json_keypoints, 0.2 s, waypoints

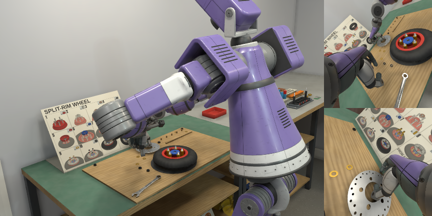R 590 13 13, 0 0 -100, 82 58 0, 29, tips 16 17 107, 16 77 107, 6 43 74, -10 40 66. L 358 196 122, 0 0 -100, -86 50 0, 13, tips 17 -27 107, 17 -67 108, 7 -44 74, -10 -40 66. Base. Camera -591 967 709, 69 -65 -31, -70 -71 -5
{"right": {"points": [590.4, 13.7, 132.8, 570.2, -0.7, 12.9, 609.8, 27.3, 12.7], "thumb": [16.2, 16.8, 106.6], "index": [16.2, 77.4, 107.5], "middle": [6.1, 43.3, 74.4], "ring": [-9.8, 40.2, 66.0]}, "left": {"points": [357.2, 195.6, 242.0, 343.1, 204.2, 122.0, 372.0, 187.3, 122.0], "thumb": [16.9, -26.9, 106.7], "index": [17.5, -67.0, 107.9], "middle": [6.6, -43.7, 73.7], "ring": [-9.9, -40.3, 66.0]}, "base": [0.0, 0.0, 0.000]}

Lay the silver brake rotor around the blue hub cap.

{"right": {"points": [590.4, 13.8, 133.1, 572.3, 0.6, 13.2, 607.9, 25.8, 13.0], "thumb": [16.2, 22.8, 106.6], "index": [16.2, 72.4, 107.5], "middle": [6.2, 43.3, 74.0], "ring": [-9.8, 40.3, 65.8]}, "left": {"points": [357.2, 195.6, 242.0, 343.2, 204.1, 122.0, 371.9, 187.4, 122.1], "index": [17.6, -66.5, 108.3], "middle": [6.6, -43.7, 73.8], "ring": [-9.9, -40.5, 65.5]}, "base": [0.0, 0.1, 0.000]}
